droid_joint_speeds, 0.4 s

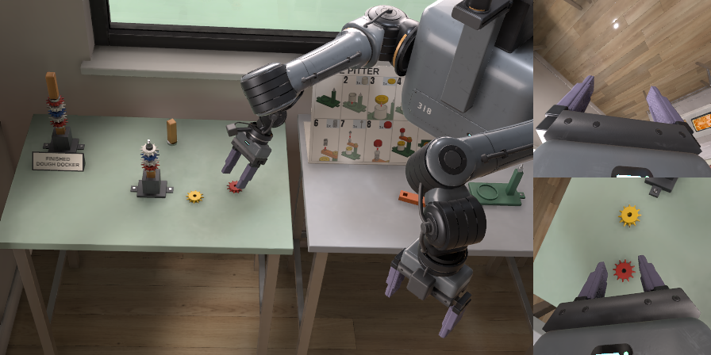R joints 92 4 133 129 73 -51 -37, 315 -434 47, 51 -8 -85, -16 -99 0, 55. L joints 136 10 -145 58 -84 60 119, 593 245 461, 0 0 -100, 0 100 0, 94. Torso joints 539. Base. Camera 1263 458 1390, -54 -44 -72, -69 72 7

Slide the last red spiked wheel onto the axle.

[-0.02, -0.01, 0.02, -0.03, -0.04, -0.03, 0.05, 0.41, 0.00, 0.00, 0.00, 0.00, 0.00, 0.00, 0.00, 0.00, 0.000, 0.000, 0.000, 0.000]
